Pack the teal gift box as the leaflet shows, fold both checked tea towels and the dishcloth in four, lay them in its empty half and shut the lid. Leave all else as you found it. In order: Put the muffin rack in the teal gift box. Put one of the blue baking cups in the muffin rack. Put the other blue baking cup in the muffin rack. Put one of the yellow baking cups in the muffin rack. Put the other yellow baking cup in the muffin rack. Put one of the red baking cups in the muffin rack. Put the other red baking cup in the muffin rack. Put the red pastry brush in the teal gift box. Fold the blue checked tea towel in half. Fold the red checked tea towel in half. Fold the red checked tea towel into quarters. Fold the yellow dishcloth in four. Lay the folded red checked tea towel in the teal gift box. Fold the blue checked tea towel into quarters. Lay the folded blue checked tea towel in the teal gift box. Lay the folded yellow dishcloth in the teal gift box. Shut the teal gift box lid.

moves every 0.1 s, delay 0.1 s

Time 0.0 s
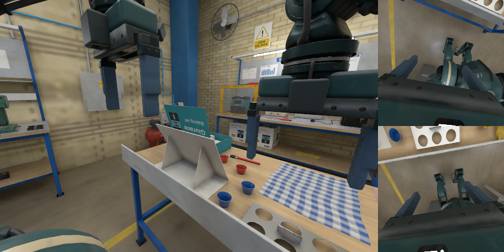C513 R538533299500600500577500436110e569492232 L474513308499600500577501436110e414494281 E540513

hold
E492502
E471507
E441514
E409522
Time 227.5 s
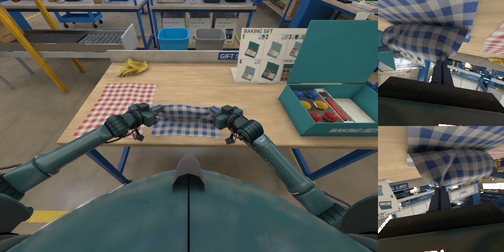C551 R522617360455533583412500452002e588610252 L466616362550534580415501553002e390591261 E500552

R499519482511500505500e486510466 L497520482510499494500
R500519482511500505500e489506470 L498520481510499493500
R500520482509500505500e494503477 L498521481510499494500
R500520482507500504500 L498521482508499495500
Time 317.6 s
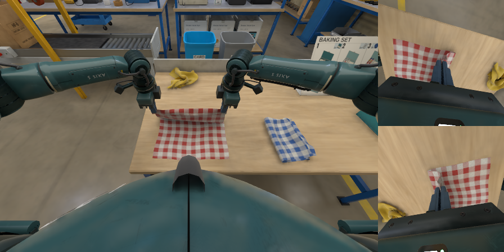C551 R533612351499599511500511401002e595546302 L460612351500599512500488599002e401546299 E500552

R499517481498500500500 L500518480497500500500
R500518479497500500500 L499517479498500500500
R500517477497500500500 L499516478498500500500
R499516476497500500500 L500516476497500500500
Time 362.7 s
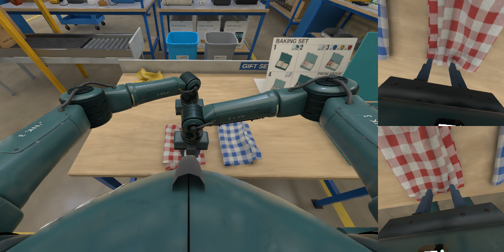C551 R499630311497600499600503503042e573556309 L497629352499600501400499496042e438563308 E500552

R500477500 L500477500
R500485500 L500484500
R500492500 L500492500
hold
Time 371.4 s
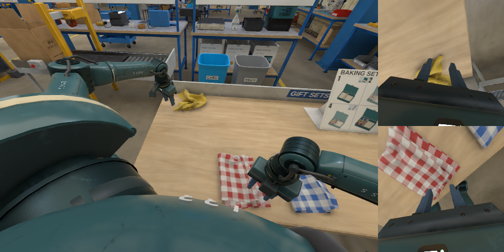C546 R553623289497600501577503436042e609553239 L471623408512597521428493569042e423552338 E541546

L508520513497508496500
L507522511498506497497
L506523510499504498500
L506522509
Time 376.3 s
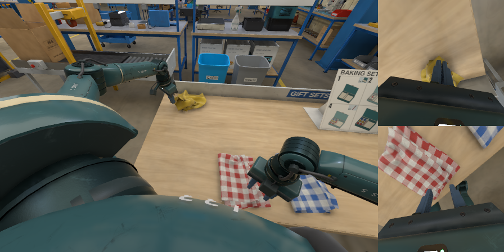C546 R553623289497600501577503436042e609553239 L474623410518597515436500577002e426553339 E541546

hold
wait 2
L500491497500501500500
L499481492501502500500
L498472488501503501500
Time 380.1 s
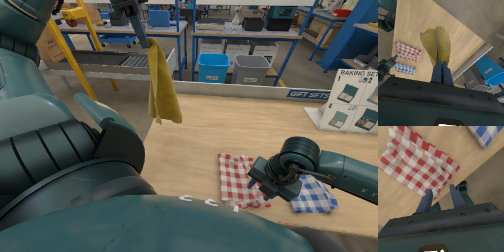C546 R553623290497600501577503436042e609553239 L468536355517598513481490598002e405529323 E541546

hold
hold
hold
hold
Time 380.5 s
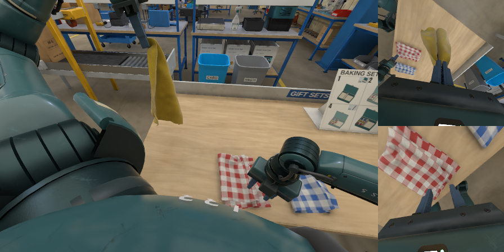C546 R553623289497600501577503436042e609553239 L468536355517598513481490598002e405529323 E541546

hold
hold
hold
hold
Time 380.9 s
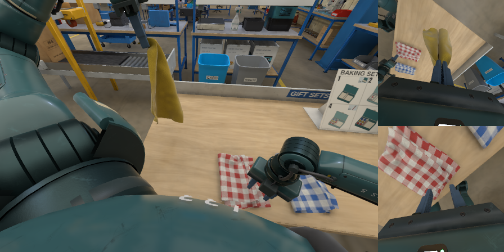C546 R553623289497600501577503436042e609553239 L468536355517598513481490598002e405529323 E541546

hold
hold
hold
hold
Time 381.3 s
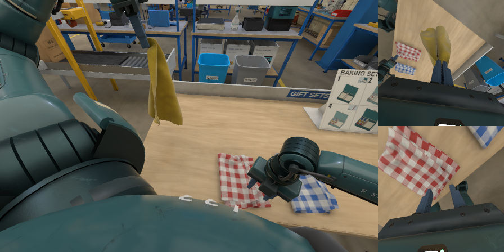C546 R553623289497600501577503436042e609553239 L468536355517598513481490598002e405529323 E541546

hold
hold
hold
hold
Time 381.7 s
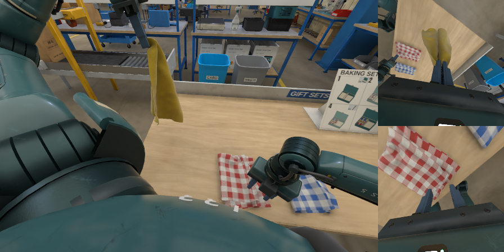C546 R553623289497600501577503436042e609553239 L468536355517598513481490598002e405529323 E541546

hold
hold
hold
hold
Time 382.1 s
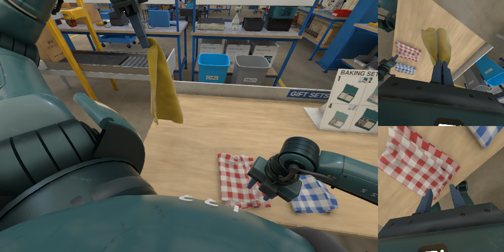C546 R553623289497600501577503436042e609553239 L468536355517598513481490598002e405529323 E541546

hold
hold
hold
hold
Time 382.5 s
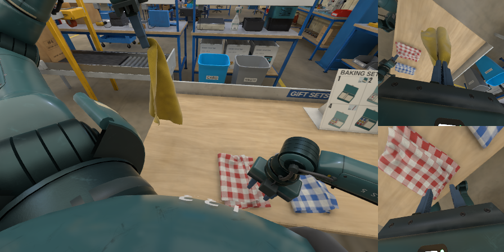C546 R553623289497600501577503436042e609553239 L468536355517598513481490598002e405529323 E541546

hold
hold
hold
hold
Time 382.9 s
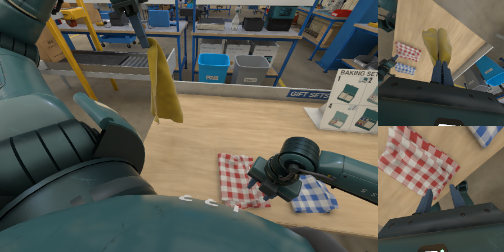C546 R553623289497600501577503436042e609553239 L468536355517598513481490598002e405529323 E541546

hold
hold
hold
hold
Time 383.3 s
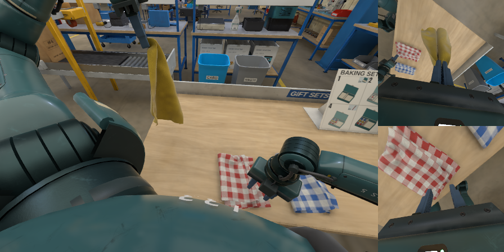C546 R553623289497600501577503436042e609553239 L468536355517598513481490598002e405529323 E541546

hold
hold
hold
hold
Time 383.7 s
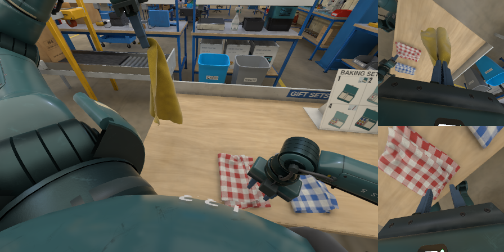C546 R553623289497600501577503436042e609553239 L468536355517598513481490598002e405529323 E541546

hold
hold
hold
hold
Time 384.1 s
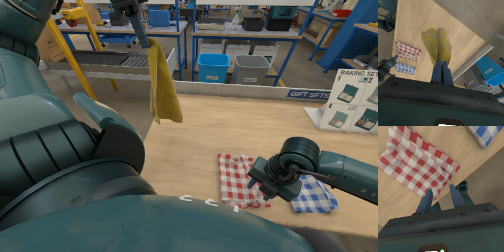C546 R553623289497600501577503436042e609553239 L468536355517598513481490598002e405529323 E541546

hold
hold
hold
hold
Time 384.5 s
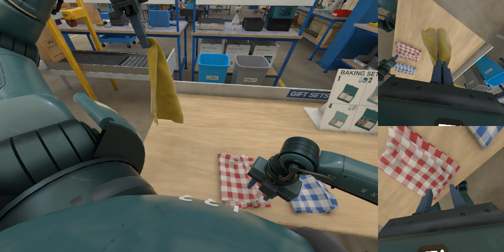C546 R553623289497600501577503436042e609553239 L468536355517598513481490598002e405529323 E541546

hold
hold
hold
hold
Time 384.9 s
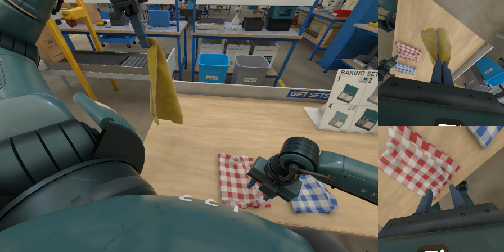C546 R553623289497600501577503436042e609553239 L468536355517598513481490598002e405529323 E541546

hold
hold
hold
hold
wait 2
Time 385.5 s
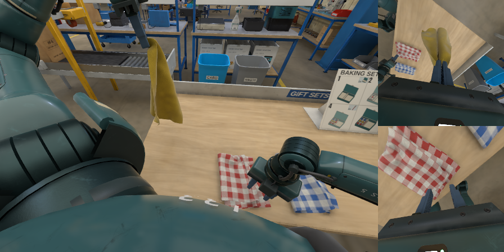C546 R553623289497600501577503436042e609553239 L468536355517598513481490598002e405529323 E541546

hold
hold
hold
R502498500500504502500 L500500499
R503497500501508504500 L501501499501499499500
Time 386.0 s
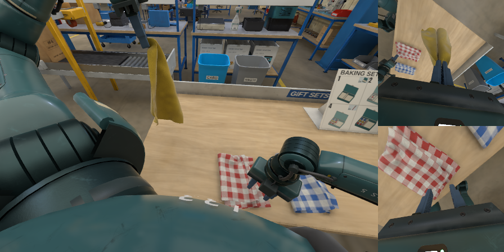C546 R553623289497600501577503436042e609553239 L468536355517598513481490598002e405529323 E541546

R505495500502511507500 L503501499502497499500
R507494501502514508500 L503502499502496499500
R508494501502515509500 L504502499501496499500
R507493501502515509500 L503502499501496498500
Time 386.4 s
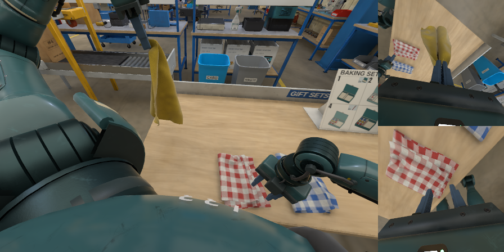C546 R556620290486599506560514421042e614554231 L469537354518597516476488596002e404530323 E541546

R507493501502516509500 L503502499502496498500
R507493501502516509503 L503502499502496498500e501506502
R508494501502515509500 L503502499501496499500
R508493501502515509500 L503503499501496499500
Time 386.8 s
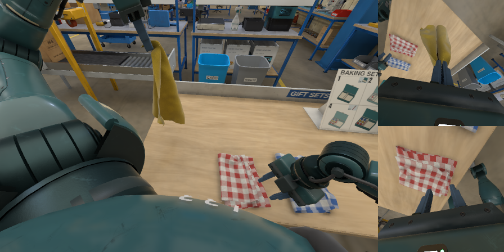C546 R559617290476596513541522411045e617556225 L470537354519596520470487595002e404531323 E541546

R507493501502515509500 L503502499502496499500
R507493502502515508500 L503502499502496499500
R508493502502515509500 L504502499502496498500
R508493502502515509500 L504502499501496498500
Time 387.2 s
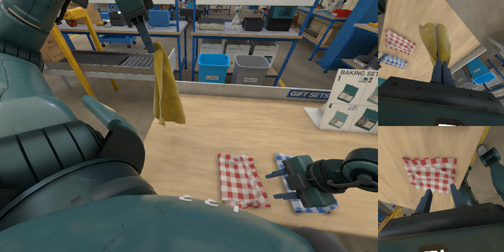C546 R562614291466591523512529405045e620558214 L472539353520595524463485592002e404533323 E541546

R508493501501516509500 L503502499501496499500
R508492501502516509500 L503502499502495499500
R509493501502515509500 L503502499502495498500e501505502
R509493502502515509500 L503502499502496498500
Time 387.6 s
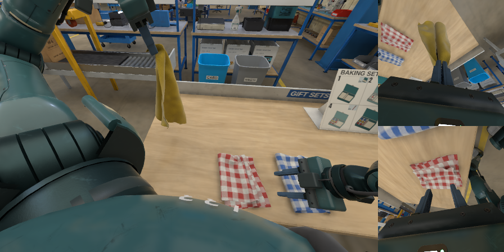C546 R566611291462586533489531406045e621559208 L473539353520594527458483589002e404533323 E541546

R509493502502515509500 L503503500501496499500
R509493502502515508500 L503501499501496499500
R509492502502515508500 L503501498502496499500
R509493502502515509503e501498484 L503502499502496498500
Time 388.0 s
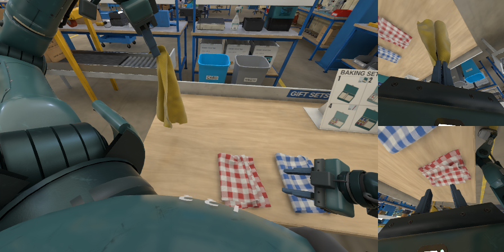C546 R570608292460580544464530412045e622559200 L474540353520593530452482586002e405534324 E541546

R509493502502516509500 L503502499501496498500
R509492501502516509500 L503502499501496499500
R509493501502515509500 L503502499502496499500
R510493502502515509500 L503502499502495498500
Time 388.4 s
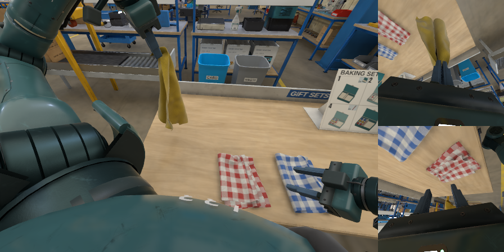C546 R574605293461573556440526424048e622559193 L476541352520592534447481583002e404534324 E541546

R510493502502515509500 L503503499501495498500
R510492501502515508500 L503502499501496499500
R510492501502515509500 L503502499502496499500
R510493501502515509500 L503502499502496499500
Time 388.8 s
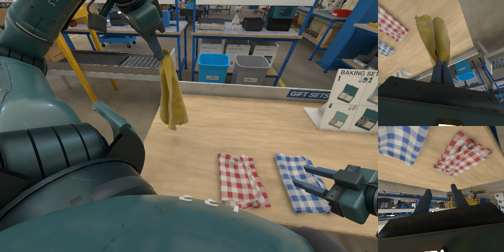C546 R578602294466567566421518441048e622560187 L477542352520591537441481578002e404535324 E541546

R511493502502516509500 L503502499502496498500
R511493501502516509500 L503502499502496498500
R510493501502515509500 L503502499501496499500
R510493501502515508500 L503502499501496499500
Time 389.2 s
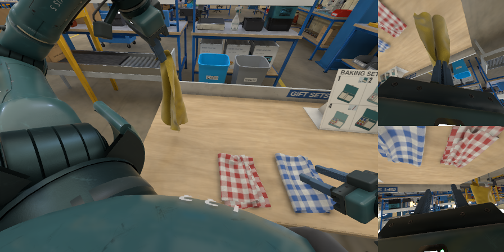C546 R583599295474561575408508462048e621560183 L478543351520589541436480574002e404535324 E541546

R508494501501512506500 L503502499501497499500
R506496500501508505500 L501501500501498499500
hold
L500500500
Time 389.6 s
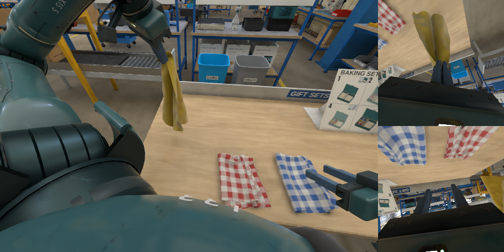C546 R586596295481557580403500477048e620562180 L479544351519588543433480571002e405534324 E541546

hold
L500500500500499500500
hold
hold
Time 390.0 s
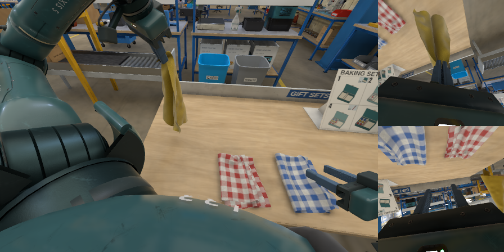C546 R586596295481557580403500477048e620562180 L479544351519588543432480571002e405534324 E541546

hold
hold
R500500500500501500500
L502500500 B500500501
L503500500500501500500 B499500502
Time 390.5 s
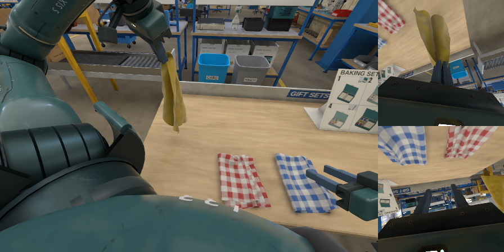C546 R586596295482557580402500478048e620562180 L479544351519588543432480571002e405534324 E541546

L504500501 B499500504
L506499501500501500500 B499501505
L508500502500501500500 B498501506
L509500502500502500500 B498501508
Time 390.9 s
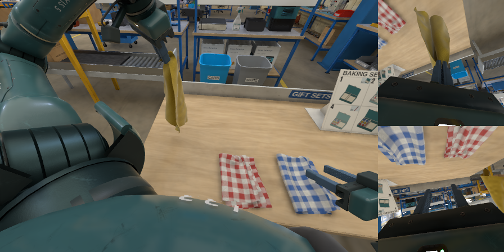C546 R586596295482557580402500478048e620562180 L481544351519588543433480572002e406533325 E541546

L510499502 B498500510
L513500502500502500500 B497500511
L515501502500502500500 B496501512
L515500502501503499500 B496501513
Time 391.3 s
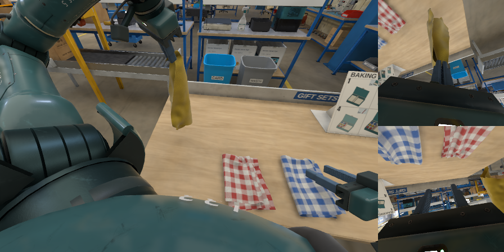C546 R586596295482557580402500478048e620562180 L487544353520589542436480574002e408528326 E541546

L516499503500503499500 B496501515
L518500503500503500500 B496501516
L520500502500503500500 B496502517
L521500502500504500500 B496502518
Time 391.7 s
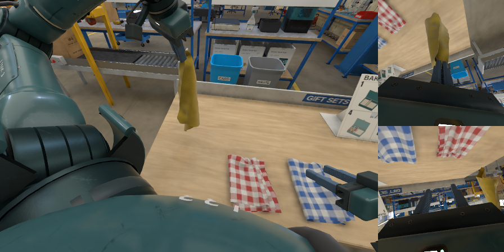C546 R586596295482557580402500478048e620562180 L493544354522588541438480576002e412525328 E541546

L522499502500504499500 B495501519
L523499502500504499500 B494501520
R500500500 L524499501501504500500 B494501521
L525500501501504500500 B494502521
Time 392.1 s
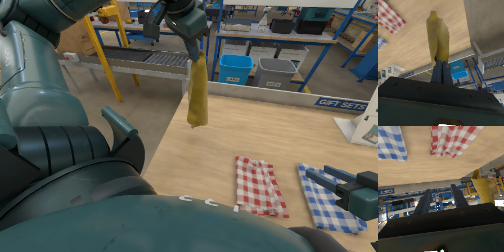C546 R586596295482557580402500478048e620562181 L504544355525588540444480580002e419518331 E541546

L526500501500505499500 B494502522
L527500500500505500500 B494502523
L527499499500504500500 B494501523
L528500499500505499500 B494501523
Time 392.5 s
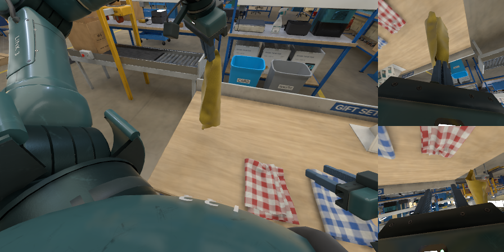C546 R586596295482557580402500478048e620562180 L514544355527588538449480583002e426514333 E541546

L528500498500505499500 B494502524
L527500498500505500500 B494502525
L528500498500505500500 B493502525
L528500497500505499500 B493502524
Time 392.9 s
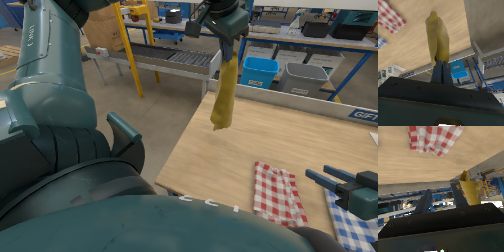C546 R586596295482557580402500478048e620562181 L528544355530588535456480588002e437509335 E541546

L528499496500505499500 B494502524
L528499496500505500500 B494501524
L528500496500504500500 B494501524
L527500495501504500500 B493502524
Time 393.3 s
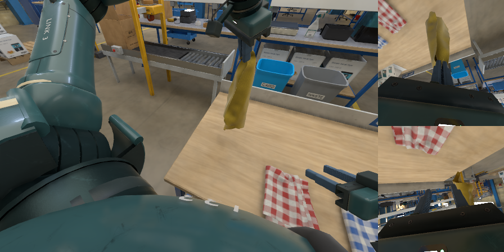C546 R586596295482557580402500478048e620562181 L540544353533588533463480591002e448507336 E541546

L526500495501505499500 B493502524
L525500495500505499500 B494502523
L525500494500504500500 B495501522
L525500494500504500500 B495501521
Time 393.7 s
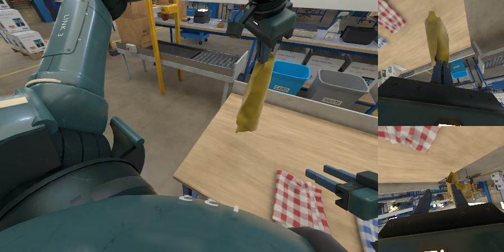C546 R586596295482557580402500478048e620562180 L551544351535588531468480593002e457506337 E541546

L524500493500504500500 B494502521
L522499493500504499500e519496496 B494502520
L520499494500504499500 B495501519
L520499494500504500500 B495501518
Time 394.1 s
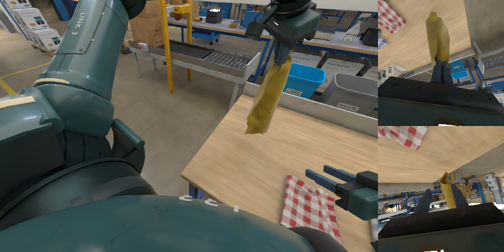C546 R586596295482557580402500478048e620562181 L562544348538588529475480595002e467505336 E541546

L520500494500503500500 B495501518
L517500494500503500500 B496501516
L515500494500503499500 B496501515
L515500494500503499500 B497501514
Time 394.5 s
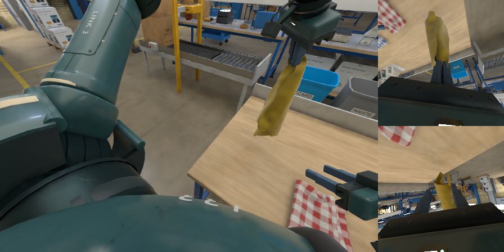C546 R586596295482557580402500478048e620562180 L569543346538588527479480596002e474505335 E541546

L514500495 B497501513
L512500496500502500500 B497501511
L510500496500502500500 B497501509
L508500496 B498501508
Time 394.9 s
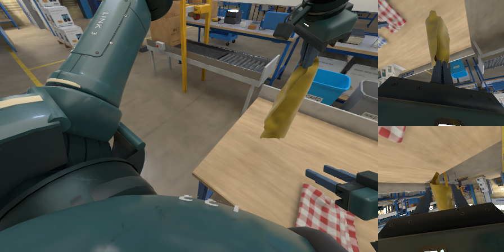C546 R586596295482557580402500478048e620562180 L575544344540588525483480597002e479505334 E541546

L507500497501501500500 B498501507
L506500498 B499500505
L504500498500501500500 B499500504
hold
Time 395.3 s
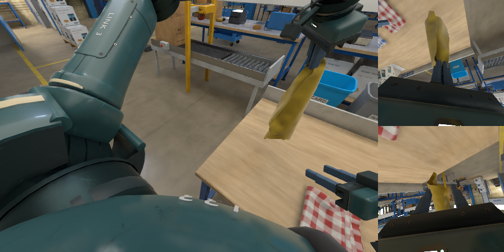C546 R586596295482557580402500478048e620562180 L579544343540588525485480597002e482505333 E541546

L501500500
hold
hold
hold
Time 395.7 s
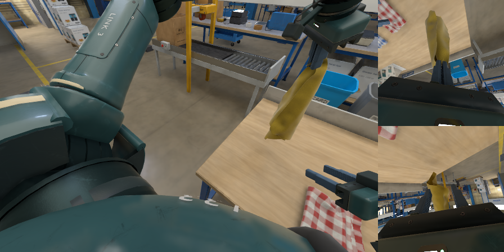C546 R586596295482557580402500478048e620562180 L579544342540588524485480597002e483505333 E541546

hold
hold
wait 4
E492500
E468498
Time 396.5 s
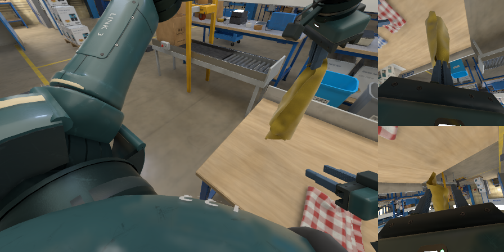C546 R586596295482557580402500478048e620562180 L579544342540588525485480597002e483505333 E541546

E435496
E404494
E385492
E383492
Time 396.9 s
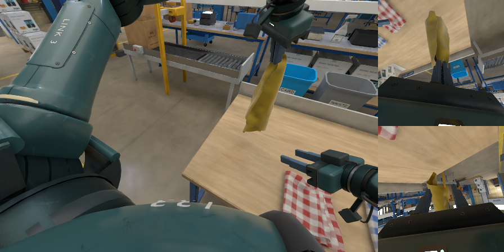C545 R569597312465557574410500457048e627562208 L552544357534588533464480591002e460506327 E529545

E400493
E433495
hold
hold
